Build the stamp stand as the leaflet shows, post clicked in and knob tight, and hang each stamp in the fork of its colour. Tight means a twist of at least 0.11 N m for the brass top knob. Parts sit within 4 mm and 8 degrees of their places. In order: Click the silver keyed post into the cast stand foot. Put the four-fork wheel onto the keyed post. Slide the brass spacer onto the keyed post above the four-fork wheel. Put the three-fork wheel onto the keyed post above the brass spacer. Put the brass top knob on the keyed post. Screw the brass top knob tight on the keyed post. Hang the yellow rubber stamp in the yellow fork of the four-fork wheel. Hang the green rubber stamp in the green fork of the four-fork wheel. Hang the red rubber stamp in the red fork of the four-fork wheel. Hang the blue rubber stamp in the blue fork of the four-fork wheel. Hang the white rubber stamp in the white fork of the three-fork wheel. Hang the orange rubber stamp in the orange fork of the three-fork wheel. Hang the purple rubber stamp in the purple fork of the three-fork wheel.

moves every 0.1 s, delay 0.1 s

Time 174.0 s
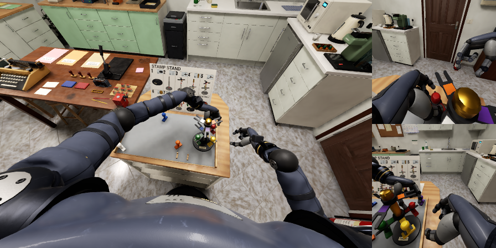C557 R558633315446580526542499591026t515519624i515576626m506544574r490540566l479540559e598618206 L539643340523578442407499462026t515482625i515425625m506456574r490460566l478461559e441594315 E508557

L498493506e505508495
L494483513
L489477520500497500500
L484479524499493500500e490494504
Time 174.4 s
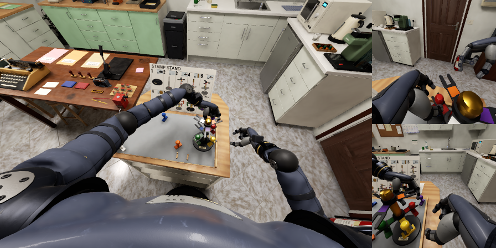C557 R558633315446580526542499591026t515519624i515576626m506544574r490540566l479540559e597617206 L538640343523578442407499462026t515482625i515425625m506456574r490460566l478461559e443597313 E508557

L479487524499488499500
L477497520499484499500
L476504518499482499500
L476505518499481499500
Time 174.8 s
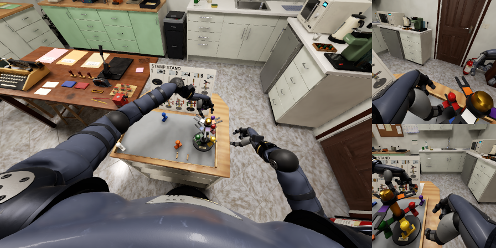C557 R558633315446580526542499591026t515519624i515576626m506544574r490540566l479540559e598617206 L529634354535577447417499445026t515482625i515425625m506456574r490460566l478461559e435596313 E508557

L476505518499481499500
L477505517498482499500
L477505517499482498500
L476505517499481498500
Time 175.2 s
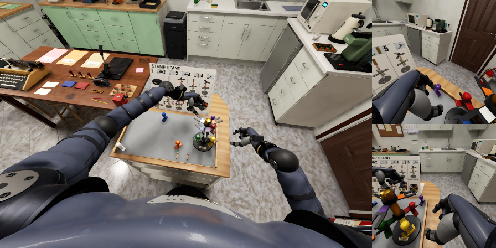C557 R558633315446580526542499591026t515519624i515576626m506544574r490540566l479540559e598617206 L519636362550575457435499424026t515482625i515425625m506456574r490460566l478461559e424599309 E508557

L476505515499481499500
L476505514499481499500
L475505512500481498500
L475505511500481498500e479500487
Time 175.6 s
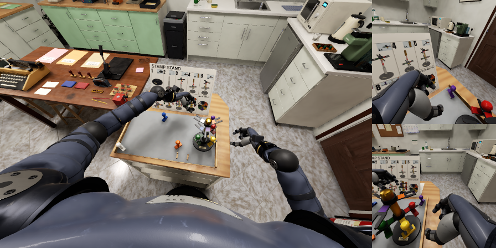C557 R558633315446580526542499591026t515519624i515576626m506544574r490540566l479540559e598617206 L511638368560574469455499410026t515482625i515425625m506456574r490460566l478461559e415600304 E508557

L475505508500482499500
L474505506499482499500
L473505504499481498500
L473505502500481498500
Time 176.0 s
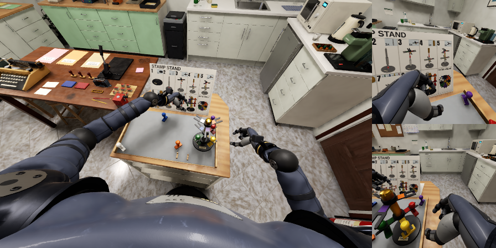C557 R558633315446580526542499591026t515519624i515576626m506544574r490540566l479540559e598617206 L500640373568572487481500402026t515482625i515425625m506456574r490460566l478461559e407601297 E508557

L473505500500481498500
L473505498500481499500
L472506497500481499500
L472505497501481498500
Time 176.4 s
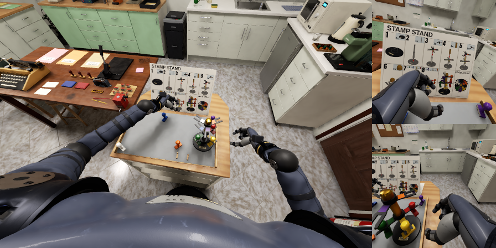C557 R558633315446580526542499591026t515519624i515576626m506544574r490540566l479540559e598617206 L487642374570570509513500401026t515482625i515425625m506456574r490460566l478461559e403607286 E508557

L472505497501481498500
L472505497500481499500
L473506497500481499500
L474506497501482499500
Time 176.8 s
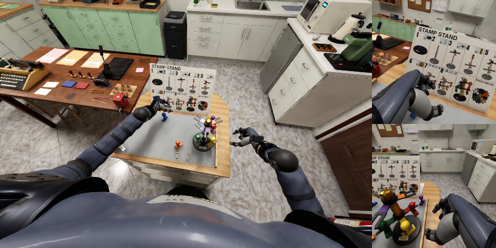C557 R558633315446580526542499591026t515519624i515576626m506544574r490540566l479540559e598617206 L474644373567568529540500408026t515482625i515425625m506456574r490460566l478461559e403615273 E508557

L476509497501483499500
L479512498501485499500
L486516499500490499500
L494518500500496500500
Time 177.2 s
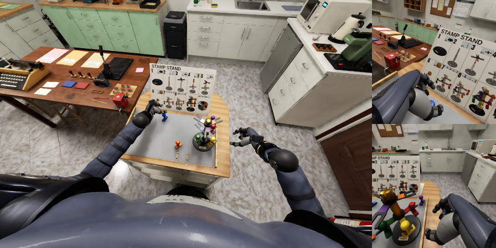C557 R558633315446580526542499591026t515519624i515576626m506544574r490540566l479540559e598617206 L464648373560567544560500420026t515482625i515425625m506456574r490460566l478461559e409622263 E508557

L499513500
hold
hold
hold
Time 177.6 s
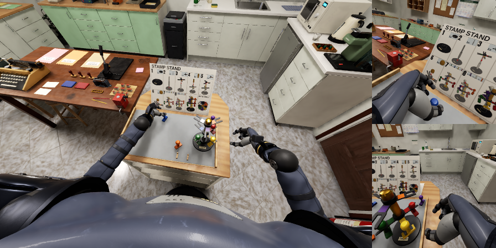C557 R558633315446580526542499591026t515519624i515576626m506544574r490540566l479540559e598617206 L463653373559567546561500421026t515482625i515425625m506456574r490460566l478461559e411623260 E508557

L501509500500498500500e505502499
L502519500t500495500i500504500
L502522500500498500500t500494500i500505500
L501517500t500494500i500505500
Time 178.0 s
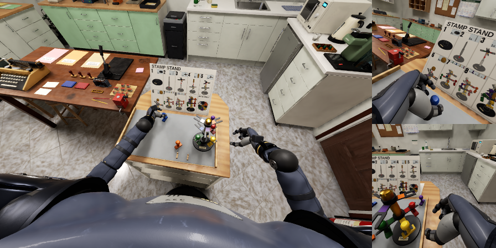C557 R558633315446580526542499591026t515519624i515576626m506544574r490540566l479540559e598617206 L464657373558567546563500422025t515481625i515425625m506456574r490460566l478461559e413624260 E508557

L500510500t500495500i500505500
Lt500495500i500505500
Lt500495500i500505500
Lt500495500i500506500
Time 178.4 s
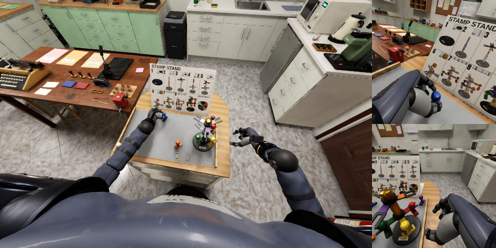C557 R558633315446580526542499591026t515519624i515576626m506544574r490540566l479540559e597617206 L464661373558567547563500423014t515473625i515432626m506456574r490460566l478461559e416626259 E508557

Lt500495500i500506500
Lt500496499i500504499
Lt501492497i501507497m500500497r500499498l501500498
Lr500500497
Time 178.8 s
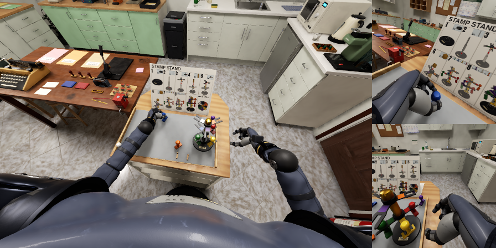C557 R558633315446580526542499591026t515519624i515576626m506544574r490540566l479540559e597617206 L464661373557567547563500423011t515472625i515435626m506456574r490460565l478461559e416626259 E508557

L500498500t501490498i501509498m500500497l501500497
L501488499500501500500m500500497r500500497
L506477498500502500500m500500497r500500497l500500498
L519475493500506500500
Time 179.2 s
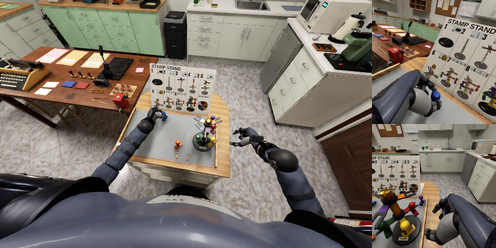C557 R558633315446580526542499591026t515519624i515576626m506544574r490540566l479540559e597617206 L464658373558567547563500422010t515471625i515435626m506456570r491460562l479461556e415625259 E508557

L534479487500511500500m500500497r499500497l500500498e493496507
L542483483500513500500e495496509
L546486482500514500500m500500497r500499498l500499498
L547487483500515500500
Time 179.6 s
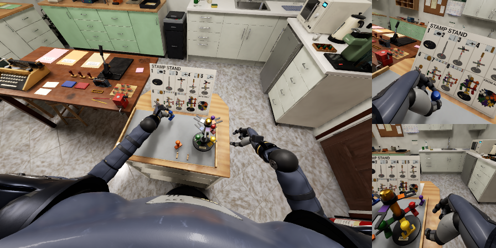C557 R558633315446580526542499591026t515519624i515576626m506544574r490540566l479540559e598617206 L479649367564567537550500414010t515471625i515435626m506456567r490460559l479460554e413624262 E508557

L547487483500515500500
L545486482500515500500t500491498m500499499r499499499l500499499
L544488482500514500500e506498515
L538490483500511500500e508499513
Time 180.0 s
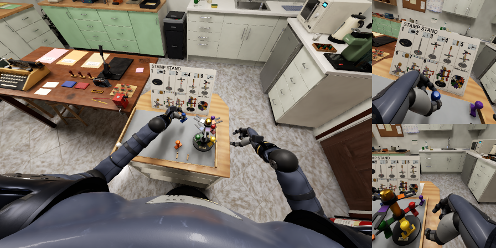C557 R558633315446580526542499591026t515519624i515576626m506544574r490540566l479540559e597617206 L499644359571567523530500405011t515471625i515435626m506455565r490459558l478459552e415624266 E508557

L531494483499508500500
L522498484
L514500486500502499500
L506501491
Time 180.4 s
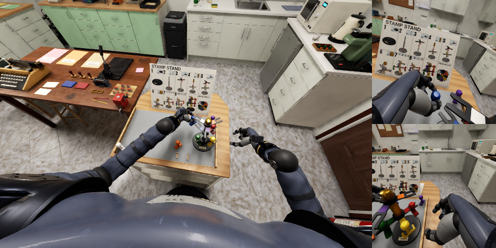C557 R558633315446580526542499591026t515519624i515576626m506544574r490540566l479540559e597617206 L510642352572567516521500402011t515471625i515435626m506455565r490458557l478459552e420624269 E508557

hold
hold
hold
hold
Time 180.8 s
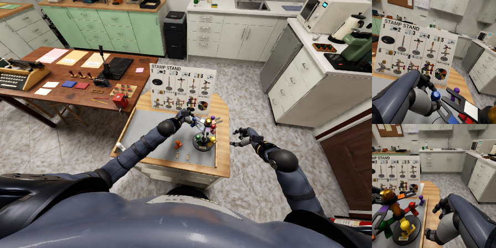C557 R558633315446580526542499591026t515519624i515576626m506544574r490540566l479540559e598617206 L512642350573567515521500402011t515471625i515435626m506455565r490458557l478459552e421625268 E508557

hold
L504499495501499501500
L507500490501499502500
L509500487
L509500488
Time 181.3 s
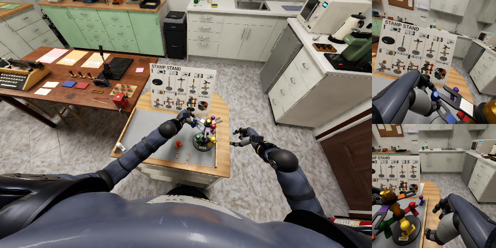C557 R558633315446580526542499591026t515519624i515576626m506544574r490540566l479540559e598617206 L514642348572568516521501402011t515471625i515435626m506455565r490458557l478459552e422626266 E508557

L510500488
L508500490
L506502493
L504504496
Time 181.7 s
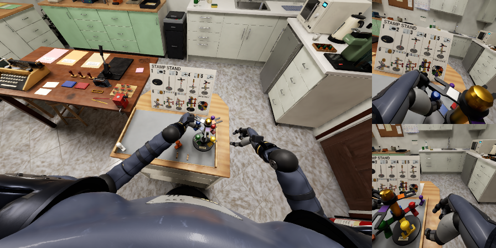C557 R558633315446580526542499591026t515519624i515576626m506544574r490540566l479540559e597617206 L517642343571568516521501402011t515471625i515435626m506455565r490458557l478459552e425628263 E508557

L502503498
hold
L500500500
hold
Lt501493498i501507498r500499500
Lt500498500i500502500r500499500
